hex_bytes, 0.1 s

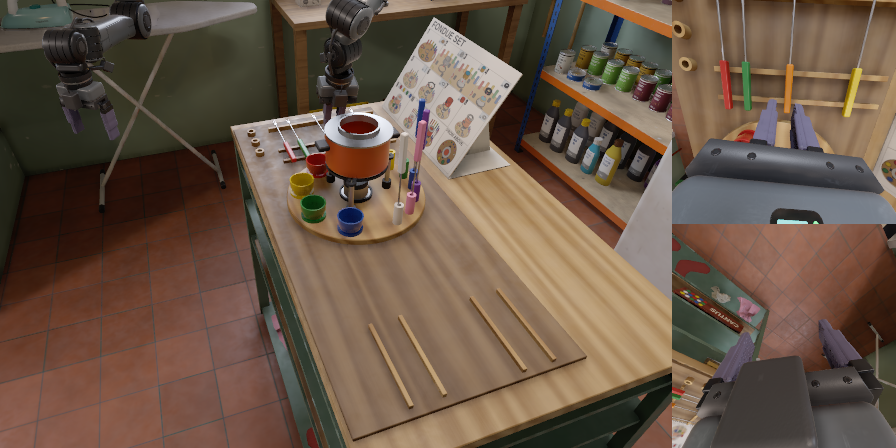R -594 612 1059, 0 100 0, -95 0 30, 94. L -7 626 1138, -11 98 18, 97 8 22, 22. Base. Camera 735, 0 65 76, 100 0 0

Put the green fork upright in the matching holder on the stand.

8008008008008008000008C972788B802967799C2C800800800
